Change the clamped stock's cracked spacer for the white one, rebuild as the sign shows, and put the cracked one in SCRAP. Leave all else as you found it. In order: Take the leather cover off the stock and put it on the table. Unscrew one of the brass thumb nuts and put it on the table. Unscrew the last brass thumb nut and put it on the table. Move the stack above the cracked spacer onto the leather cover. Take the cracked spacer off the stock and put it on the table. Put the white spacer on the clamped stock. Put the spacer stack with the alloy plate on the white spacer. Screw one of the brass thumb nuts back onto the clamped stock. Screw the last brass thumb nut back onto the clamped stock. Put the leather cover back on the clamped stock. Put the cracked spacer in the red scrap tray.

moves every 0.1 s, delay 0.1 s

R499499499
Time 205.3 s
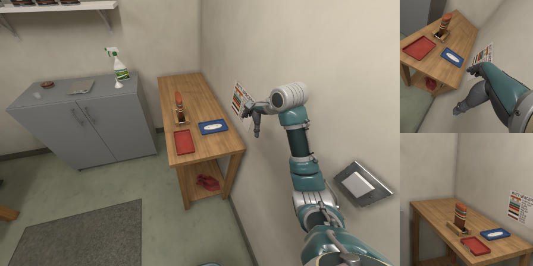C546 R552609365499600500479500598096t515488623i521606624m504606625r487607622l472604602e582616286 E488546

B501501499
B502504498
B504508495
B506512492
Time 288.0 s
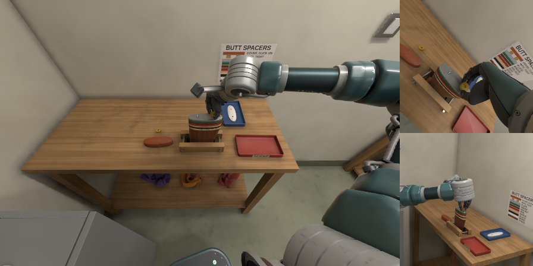C548 R516595354500600500459500591018t513531623i523563625m506564625r490543556l478542551e604538297 E482548

R501500500501468500500t502509498i500496499m500495498e504504497
R501500500501472500500t501507498i500497499
R501500500501475499500t501506499i500498500m500497499
R502501499501484499500t500503500i499500500m500499500
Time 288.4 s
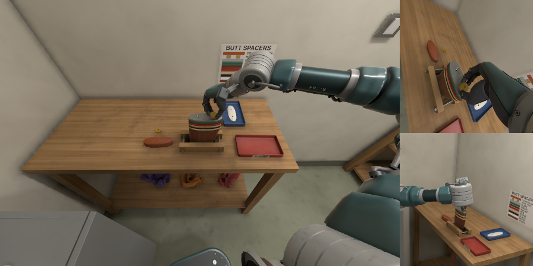C548 R516595354500600500428500569018t514529624i524562625m506563624r490543556l478542551e607540295 E482548

R502501499t499500500i500501500m500501500
R502500499t499500499i500502500m500502500
R502500499500502500500t499499499i500502500m500502500
R501500499500510501500t499498500i500503500m500503500
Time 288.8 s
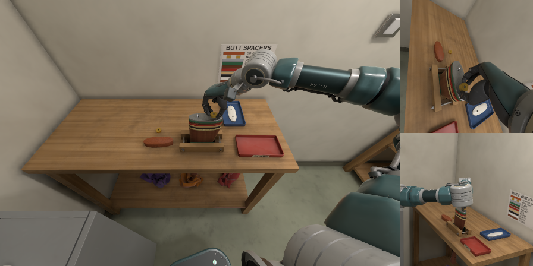C548 R516595354500600501421500562022t515528624i524564625m506565625r490543556l478542551e607541295 E482548

R501500499499519501500t500496500i500504500m500505500r500499501l500499501
R501500498499525501500i500504500r500499502
R501501498500528500500t501497500i500504500m500503500r500498506l501498505e487487511
R501501498500532500500r500499504l501499503
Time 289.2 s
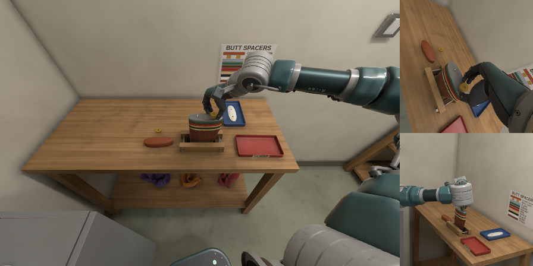C548 R516595354500600500443500582030t514524624i524569625m506569625r490542557l478541552e607540295 E482548

R501500499499537501500l501499506
R500501499499543502500r500498503e468480524
R500501499499547501500r500498503l500499504
R500501499499550501500r500499503l500500502
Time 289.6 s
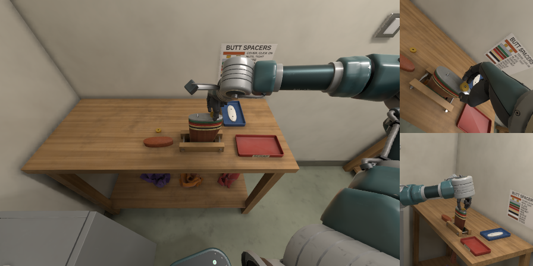C548 R516595354500600500496500600032t515523624i524571625m506570625r490540562l479539558e600534301 E482548

R501501500499552501500l500500501e447480530
R501501499499553501500r500501501
R501500499499554501500r500501501
R502501499498554501500r500501501
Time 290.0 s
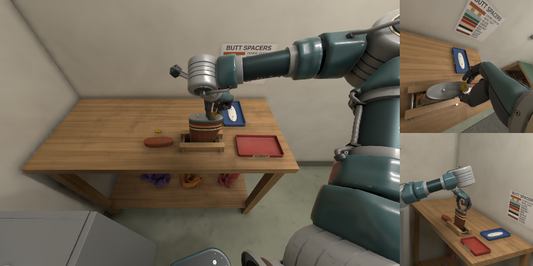C548 R516594354500600501566499575032t515523624i524571625m506570625r490540565l478539559e582526311 E482548

R502501499498554501500r500500501e454498517
R501501498498554501500r500500501e455493512
R501500498499554501500
R502500499499553501500
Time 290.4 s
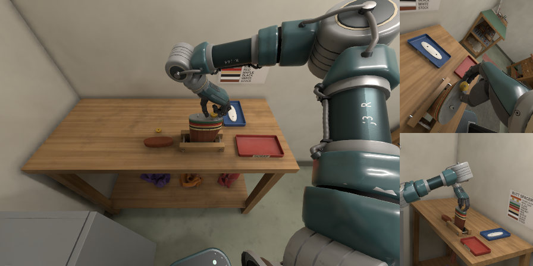C548 R516594354500600501600500505032t515523624i524571625m506570625r490540566l478539559e566524317 E482548

R503501500499553501500e478512510
R503501500499553501500
R502500499499553501500
R502500498500553501500
